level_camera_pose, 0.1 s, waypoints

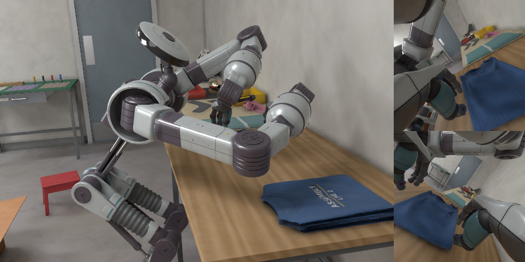R 308 478 1632, -11 94 32, -30 -34 89, 27, tips 21 34 153, 30 82 154, 6 82 155. L 82 470 1614, -7 98 20, 33 21 -92, 32, tips 21 -32 153, 30 -84 155, 6 -85 154. Base. Camera 608, -1 28 96, 100 5 0
R577620658489594532470466589027t500500500i500500500m500500500 L520617654493598520533521408032t500500500i500500500m500500500 B500500500

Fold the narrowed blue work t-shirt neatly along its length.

R577621658489594532470466589027 L521618653493598520533521408031t500497500i500502500m500501500
